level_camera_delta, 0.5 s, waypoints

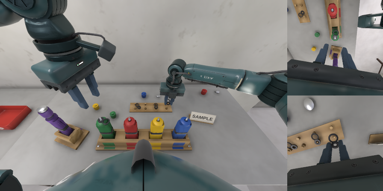R 136 428 374, 0 100 0, 100 0 -8, 20. L -149 206 197, -1 100 0, -32 0 -95, 38. Base. Head 0 45. Camera 498, 0 71 71, 100 0 0

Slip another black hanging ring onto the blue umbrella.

R506407433500604500480 L500501500500500499500 B499500500
